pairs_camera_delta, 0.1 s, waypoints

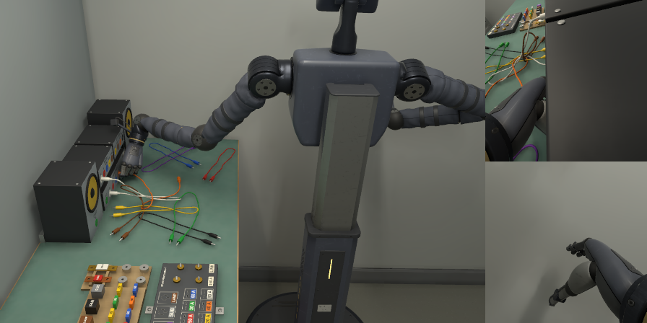R 534 -198 1894, -3 28 96, 1 -96 28, 96, tips 15 -12 123, 21 106 124, 4 106 125, -13 107 122, -28 104 102. L -469 56 1776, -45 78 44, -17 -55 82, 0, tips 13 -37 105, 19 -57 107, 6 -45 63, -10 -43 56, -22 -42 51. Base. Camera 929, 2 -88 -48

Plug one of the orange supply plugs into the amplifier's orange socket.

R: position x=-3 y=-1 z=+0 rotation rx=-0.5 ry=+0.2 rz=-0.3 thumb thumb_x=+0 thumb_y=+0 thumb_z=+0 index index_x=+0 index_y=+0 index_z=+0 middle middle_x=+0 middle_y=+0 middle_z=+0 ring ring_x=+0 ring_y=+0 ring_z=+0 little little_x=+0 little_y=+0 little_z=+0 | L: position x=-9 y=-1 z=-1 rotation rx=+0.0 ry=+0.3 rz=+0.3 grip=+1 thumb thumb_x=+9 thumb_y=-26 thumb_z=-19 index index_x=+6 index_y=+26 index_z=-20 middle middle_x=+0 middle_y=+0 middle_z=+0 ring ring_x=+0 ring_y=+0 ring_z=+0 little little_x=+0 little_y=+0 little_z=+0 | base forward=+0 left=+0 turn_left=+0.0
